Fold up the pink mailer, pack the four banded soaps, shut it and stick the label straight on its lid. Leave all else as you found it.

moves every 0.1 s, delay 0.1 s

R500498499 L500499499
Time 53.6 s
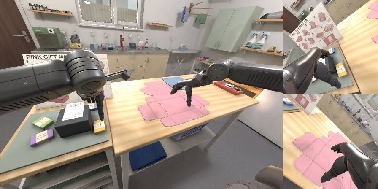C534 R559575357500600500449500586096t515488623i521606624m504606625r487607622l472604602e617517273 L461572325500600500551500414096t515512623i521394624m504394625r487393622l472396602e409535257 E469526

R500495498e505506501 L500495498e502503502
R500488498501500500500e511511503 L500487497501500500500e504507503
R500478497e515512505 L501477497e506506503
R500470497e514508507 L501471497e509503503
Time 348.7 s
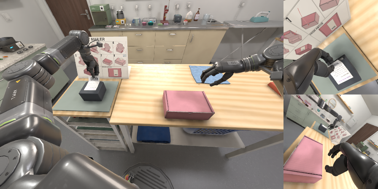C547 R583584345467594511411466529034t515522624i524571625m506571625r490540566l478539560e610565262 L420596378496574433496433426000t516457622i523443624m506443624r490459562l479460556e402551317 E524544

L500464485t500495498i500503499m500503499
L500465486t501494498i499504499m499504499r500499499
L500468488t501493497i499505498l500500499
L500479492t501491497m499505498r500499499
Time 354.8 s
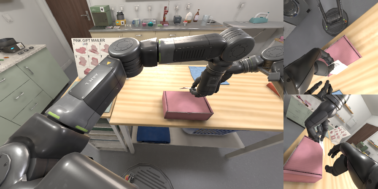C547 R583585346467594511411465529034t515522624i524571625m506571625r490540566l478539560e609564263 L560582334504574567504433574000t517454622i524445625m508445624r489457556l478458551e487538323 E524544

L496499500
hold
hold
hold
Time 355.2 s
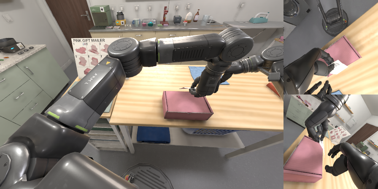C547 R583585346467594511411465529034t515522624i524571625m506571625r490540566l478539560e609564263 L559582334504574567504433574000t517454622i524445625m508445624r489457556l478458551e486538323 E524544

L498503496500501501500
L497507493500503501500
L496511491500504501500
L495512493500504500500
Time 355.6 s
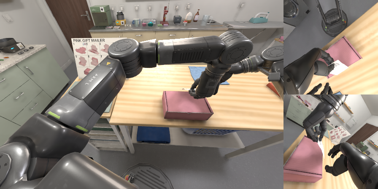C547 R583585346467594511411465529034t515522624i524571625m506571625r490540566l478539560e609564263 L559584333505574567506433574000t517454622i524445625m508445624r489457556l478458551e486538323 E524544

L496512495
R496500500 L497512497500501500500
R482509503 L499514496
R465518506 L499516493
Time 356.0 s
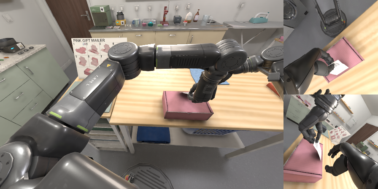C547 R582586346467594511411465530034t515522624i524571625m506571625r490540566l478539560e609565263 L558589331507574567509433574000t517454622i524445625m508445624r489457556l478458551e485541324 E524544

R453525509 L498516491
R453524509 L497516490
R468516505 L497516490e501506501
L498516491
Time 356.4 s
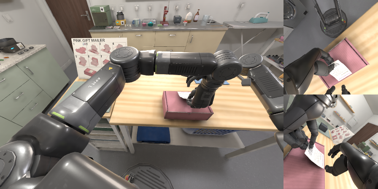C547 R567594349467594511411466529034t515522624i524571625m506571625r490540566l478539560e606571265 L558596328507574566509433574000t517454622i524445625m508445624r489457556l478458551e486545325 E524544

R498500499500501500500 L499516492t503476488i497513495m497513493
L499516493
L499511496
hold
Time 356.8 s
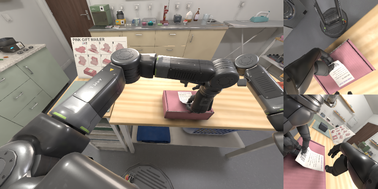C547 R565594349467594511411466530034t515522624i524571625m506571625r490540566l478539560e605572265 L558601325506574567509433574000t516454622i524445625m505445624r489457556l478458551e486546325 E524544

L499500499
hold
hold
hold
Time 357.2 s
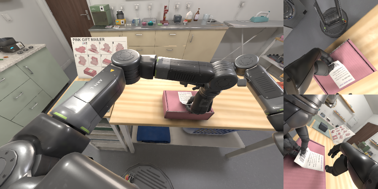C547 R565594349467594511411465530034t515522624i524571625m506571625r490540566l478539560e605572264 L558602325507574567509433574000t516454622i524445625m505445624r489457556l478458551e486547325 E524544

hold
R497498500
hold
hold
hold
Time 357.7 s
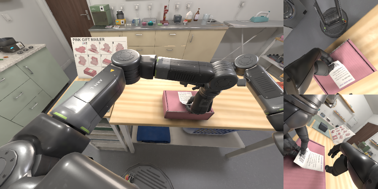C547 R565594349467594511411465530034t515522624i524571625m506571625r490540566l478539560e605572265 L558602325507574567509433574000t516454622i524445625m505445624r489457556l478458551e486547325 E524544

R479507497e499505499
R463516495e497512498 Li496514493m500512493
R464523495
R482521498
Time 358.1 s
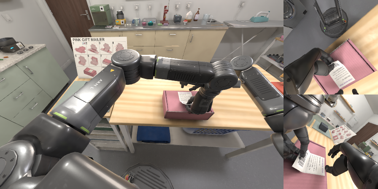C547 R559597348467594511411466530034t515522624i524571625m506571625r490540566l478539560e605574264 L558602325507574567509433574000t516454622i524445625m505445624r489457556l478458551e486547325 E524544

R497513499
hold
hold
Rt500496501
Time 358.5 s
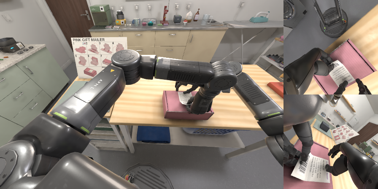C547 R555602348467594511411466530031t515526623i524571625m506571625r490540566l478539560e604577264 L558602325507574567509433574000t516454622i522445625m504445624r489457556l478458551e486547325 E524544

Rt500495501
Rt500494501
Rt500493502
Lt501488495i499507498m501506497
Rt500492502 Lt500501500i500501500m500501500
R498505499 Li500499500m500499500
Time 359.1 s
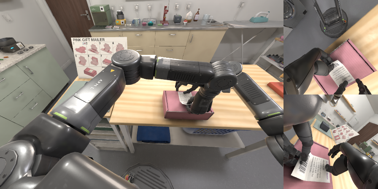C547 R555601348468594511411466530031t515525624i524571625m506571625r490540566l478539560e604577264 L558602325507574567509433574000t516454622i522445625m504445624r489457556l478458551e486547325 E524544

Rt500491501 Lt500502500i500499500m499498500
Rt500491501 Lt500501500i500498500m499497500
Rt500490501 Lt500502500i500498500m499497500
Lt500510501i500492500m501492500r500502503l501502502
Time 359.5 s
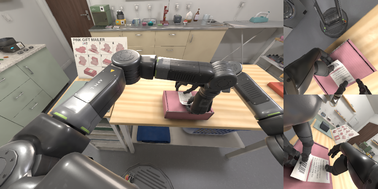C547 R555601348468594511411466530032t515525624i524571625m506571625r490540566l478539560e604577264 L558602325507574567509433574000t515457623i522442625m504443625r489457556l478458551e486547325 E524544

Lt500512501i501492500m501490500r500501503l500501502
Rt501490501 Li501495500m503489500r500502507l500501504
Lt500506501i501500500m503489501r500500504l500501503
Rt500489501 Lm502489501l501502504
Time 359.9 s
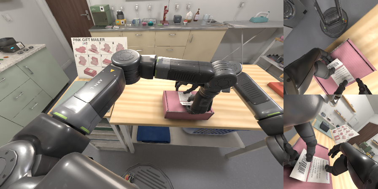C547 R555601348467594511411466530032t515524624i524571625m506571625r490540566l478539560e604577264 L558602326507574567509433574015t515467624i523435625m505439624r490458559l478459553e486547325 E524544

Lt500502501m503489502r500500502l501502503
L497500492m502489502l501501504
Rt500488501 L496499482m502488503r500500502l501500502
L492494470500498501500r500500502l501500502
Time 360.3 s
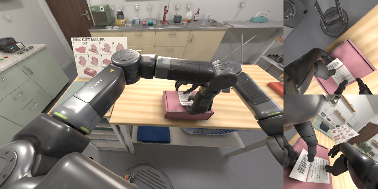C547 R555601348467594511411466530033t515524624i524571625m506571625r490540566l478539560e604577264 L558602326507574566508433574019t515470624i524436625m506437623r490459563l478461557e486547325 E524544

Rt496490501 L485486461500495501500m501489502
Rt492491501 L476480462500490501500i500499500r500501501
Rt491491501 L467478475500484500500r500501501e484485506
R500502500t490491501 L462481490500480500500m499507500e476486509
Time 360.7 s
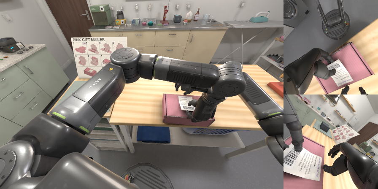C547 R554601348467594510411466530035t522521624i524571625m506571625r490540566l478539560e604577264 L555599316504574567506433574023t515471625i523437625m508427626r490459565l479461560e485545325 E524544

R500494501t490491501 L460483497499479500500m498509499e471487510
R502491501500498497500 L460483498499479500500m498509499
R503491497499495492500t500503500 L460483497500479500500i501499500
R505497493497493486500t504508499 L459483495500479501500
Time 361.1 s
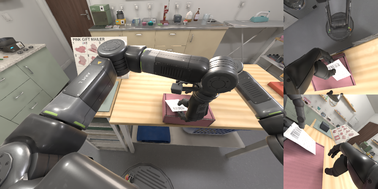C547 R555600348468594510411467530043t510514625i524571625m506571625r490540566l478539560e604575264 L539591311486575565485433573021t515471625i523436625m507434626r490460566l479461560e475540328 E524544

R506500492496492484500 L460483495500480501500
R507502493496492484500t503505499 L460483496500480501500
R507503493496492484500 L461484497500479500500
R505507494497494487500 L460484498500479500500
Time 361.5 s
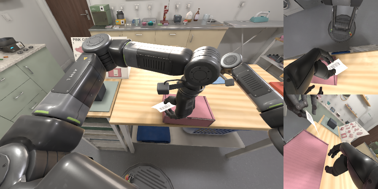C547 R558600346486599504404485522035t514521624i524571625m506571625r490540566l478539560e603569268 L523585309469574559467433567021t515471625i524435625m506435625r490460566l479461560e464536330 E524544

R502512496498497492500 L460484497500479500500i499501500
R500515498 L467486497500483501500
R500509499 L482492497
R500503499 L495497499
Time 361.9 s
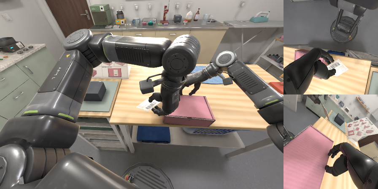C547 R560603344498600501401498517034t515522624i524571625m506571625r490540566l478539560e602567269 L509579308455575549450433556020t515471625i524436625m506435625r490460566l479461560e451534331 E524544

R501495499e501495500
R500491490 L501500501500500500500
R498491474
R497499467
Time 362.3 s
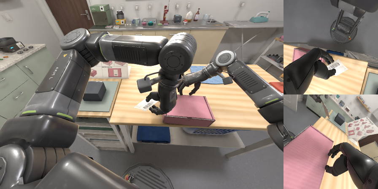C547 R560602343498600500401498517034t515522624i524571625m506571625r490540566l478539560e602566269 L507579308453574548449433555020t515471625i523436625m506435625r490460566l479461560e450533331 E524544

R498510477
R499513492
hold
R499502500
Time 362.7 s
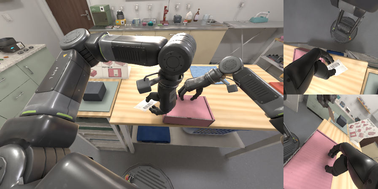C547 R560603336498600501402498517034t515522624i524571625m506571625r490540566l478539560e608570263 L507579308453574548449433554020t515471625i523436625m506435625r490460566l479461560e450534332 E524544

R500494500
R499490490
R498490473e517499482
R497499466 Li501500500
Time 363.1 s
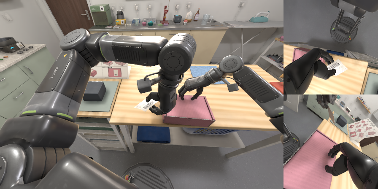C547 R560602335498600500401498517034t515522624i524571625m506571625r490540566l478539560e609569262 L507579308453574548449433555020t515471625i523436625m506435625r490460566l479461560e450534331 E524544

R499510476
R499513491
R500509500
R499500501
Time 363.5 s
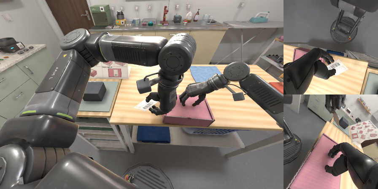C547 R559603326498600501401498517034t515522624i524571625m506571625r490540566l478539560e614571256 L507579308453574548449433554020t515471625i524436625m506435625r490460566l479461560e450534332 E524544

R499493500
R499489500 Li499499500
R500489500
hold
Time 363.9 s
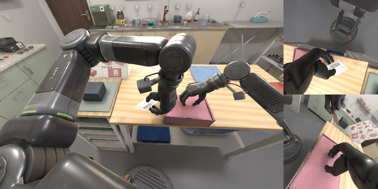C547 R559602326498600500401498517034t515522624i524571625m506571625r490540566l478539560e614570256 L507579308453574548449433554020t515471625i524436625m506435625r490460566l479461560e450534331 E524544

hold
R499499499
Li500501500
hold
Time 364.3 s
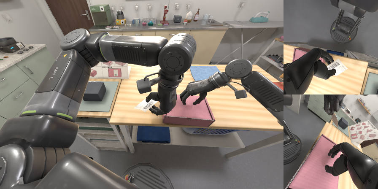C547 R559601326497600500401497517034t515522624i524571625m506571625r490540566l478539560e614570257 L507579308453574548449433554020t515471625i523435625m506435625r490460566l479461560e450534331 E524544

L500499499
hold
hold
R506482496
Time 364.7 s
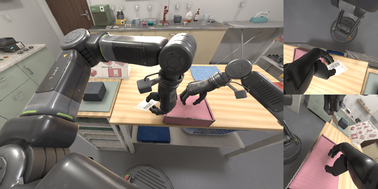C547 R559601326497600500401497517034t515522624i524571625m506571625r490540566l478539560e614570257 L507579308453574548449433554020t515471625i523436625m506435625r490460566l479461560e450534331 E524544

R514467493
R528461492
R538470493e511483490
R546475495e511484489
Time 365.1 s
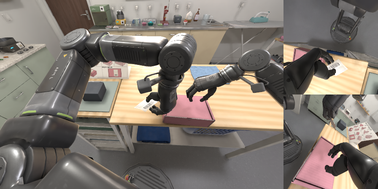C547 R566591324498600501401497517034t515522624i524571625m506571625r490540566l478539560e616566255 L507579308453574548449433554020t515471625i523436625m506435625r490460566l479461560e450534331 E524544

R548477496e509484491
R548478496 Li501500500
R547478496
R546478496
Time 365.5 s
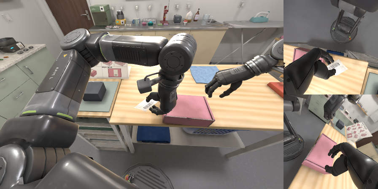C547 R584583323497600501402497517034t515522624i524571625m506571625r490540566l478539560e620560251 L507579308453574548449433554020t515471625i524436625m506435625r490460566l479461560e450534331 E524544

R544479497
R530485498
hold
R501498499
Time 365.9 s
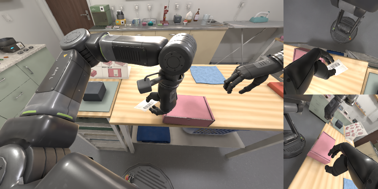C547 R598576322497600501402497517034t515522624i524571625m506571625r490540566l478539560e621556250 L507579308453574548449433554020t515471625i524436625m506435625r490460566l479461560e450534331 E524544

R498499499
Li499499500
R493502504501502503500 L506499501500504500500i499499499
R483507512503506508500 L519499505500510500500
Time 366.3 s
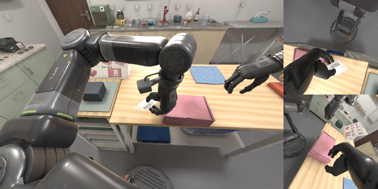C547 R598576322497600500402497517034t515522624i524571625m506571625r490540566l478539560e621556250 L507579308453574548449433554020t515471625i524436625m506435625r490460566l479461560e450534331 E524544

R474512519504509513500 L530499507500516500500
R470514522504511516500e498521500 L535499509500519500500e529500497
R470514522505511517500 L535499509500520499500i500500501e528499496
R470514521505511516500 L535499509501520499500
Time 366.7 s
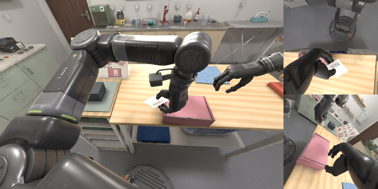C547 R589581329481598506406480528034t515522624i524571625m506571625r490540566l478539560e620561251 L519579311464574556462433564020t515471625i523435624m506435625r490460566l479461560e458534331 E524544

R475510516504509513500 L534498508501520499500
R485505509 L534498509500520499500i500501500
L534498509500519499500
R498499500 L534499509500519499500
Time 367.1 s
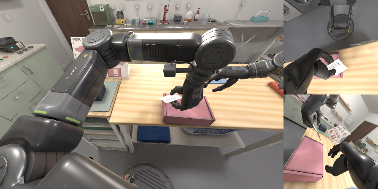C547 R580584335468594512413466536034t515522624i524571625m506571625r490540566l478539560e619568250 L533578315480575563479433571020t515471625i523435625m506435625r490460566l479461560e468534329 E524544

L534499509501520499500
L534499510500520499500
L534498510500520499500
L534498510500519499500
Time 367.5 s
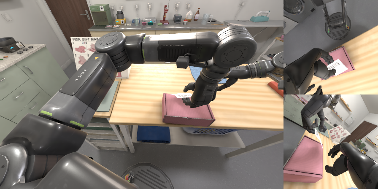C547 R580584335468594513413466535034t515522624i524571625m506571625r490540566l478539560e619568250 L547578319497575566497434575020t515471625i523436625m506435625r490460566l479461560e477535326 E524544

L527499508501516499500i501500500
L514499505
L503499501
hold
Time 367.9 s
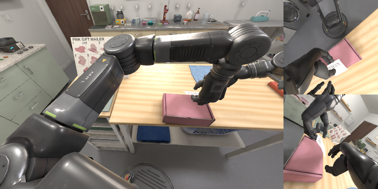C547 R580584335468594513413466535034t515522624i524571625m506571625r490540566l478539560e618568250 L556578322508574566509433574020t515471625i524436625m506435625r490460566l479461560e484536324 E524544

L498499499500500500500
hold
Li499500500
L499504497500499502500
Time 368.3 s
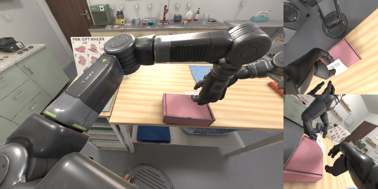C547 R580584335468594513413466535034t515522624i524571625m506571625r490540566l478539560e619568250 L556578322508574566509433574020t515471625i524436625m506435625r490460566l479461560e485536324 E524544

L498509494501498504500e508500496
L498514491501497505500e511502495
L498514490501497505500e511503495
L498515493500498504500
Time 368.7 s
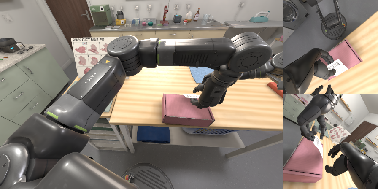C547 R581584335468594513413466535034t515522624i524571625m506571625r490540566l478539560e619569250 L556582320503574567511433573020t515471625i523436625m506435625r490460566l479461560e487537323 E524544

R497500500 L498513496
R483507504 L497513497
R466517509 L497513494
R454524513 L497513493
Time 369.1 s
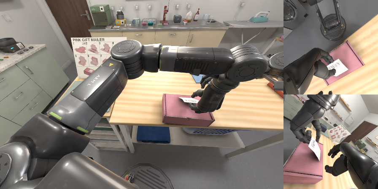C547 R577586336468594513413466535034t515522624i524571625m506571625r490540566l478539560e618569251 L556588318500574567512433574020t515471625i523436625m506435625r490460566l479461560e488539322 E524544

R454524513 L498513493
R468517509501500500500 L498514493
R485507503 L499515494i501501500
L499515496
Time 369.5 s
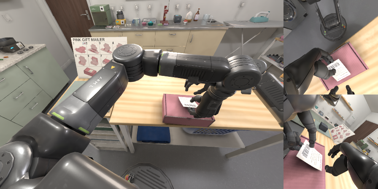C547 R563594340468594513413466535034t515522624i524571625m506571625r490540566l478539560e613575255 L555593316500574567512433574020t515471625i523436625m506435625r490460566l479461560e489542322 E524544

R499498499 L499514497
L498510498
hold
Li499499500
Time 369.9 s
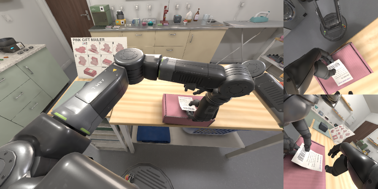C547 R563594341468594513413466535034t515522624i524571625m506571625r490540566l478539560e613575255 L555598315500574567512433574020t515471625i524437625m506435625r490460566l479461560e489546323 E524544

hold
hold
hold
R499500499500499500500e500497503
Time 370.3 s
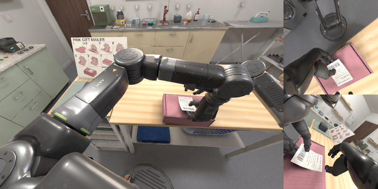C547 R563594341468594513413466535034t515522624i524571625m506571625r490540566l478539560e613575255 L555598315500574567512433574020t515471625i523436625m506435625r490460566l479461560e489546323 E524544

R497501498499493497500e496493508
R494503497498487493500
R492504496497483491500
R491505496497482490500
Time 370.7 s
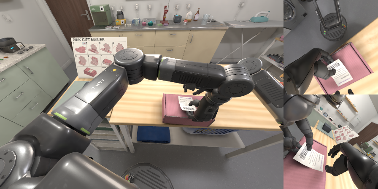C547 R562595340470595510409469529034t515522624i524571625m506571625r490540566l478539560e612573258 L555598315500574567512433574020t515471625i523436625m506435625r490460566l479461560e489546323 E524544

R492505496497483491500
R492505496497482490500
R492505495497482490500
R491504495497482490500
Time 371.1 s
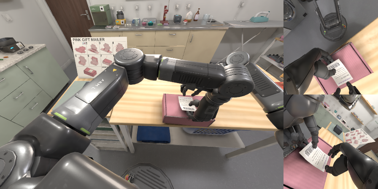C547 R560598338483599499402483505034t515522624i524571625m506571625r490540566l478539560e605569266 L555598315500574567512433574020t515471625i523436625m506435625r490460566l479461560e489546323 E524544

R492505495497483491500 Li501500500
R492506496497484491500
R494512497498489494500
R496517498
